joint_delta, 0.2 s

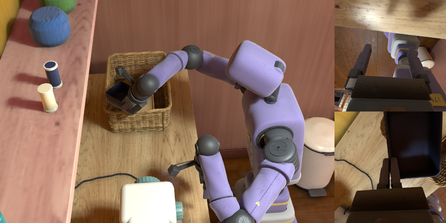R joints 118 22 -96 77 72 -98 -89, 503 -130 191, 44 -38 -82, -65 -76 0, 2. L joints 81 55 -53 137 99 -112 80, 271 151 107, 0 0 -100, 0 -100 0, 68. Torso joints 269. Camera 405 878 1138, -3 -71 -70, -100 6 -2

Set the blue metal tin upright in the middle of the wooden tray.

R498498493462498467542498
